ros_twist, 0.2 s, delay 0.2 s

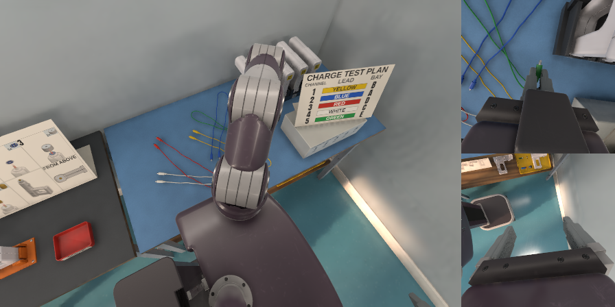R 306 -166 451, 32 29 -90, 95 -11 30, 94. L 325 581 108, 0 33 -94, 100 -1 -1, 11. Base. Head 63 63. Camera -28 58 932, 20 40 -89, 89 -45 0

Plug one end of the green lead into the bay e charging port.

right_twist: {linear: {x: -0.042, y: -0.002, z: 0.010}, angular: {x: 0.00, y: -0.03, z: 0.00}}
right_gripper: {position: 0.094}
left_twist: {linear: {x: -0.029, y: 0.000, z: 0.012}, angular: {x: 0.00, y: -0.03, z: 0.00}}
left_gripper: {position: 0.000}
cmd_vel: {linear: {x: 0.000, y: 0.000}, angular: {z: 0.00}}
head: {pan: 0.00, tilt: 0.00}
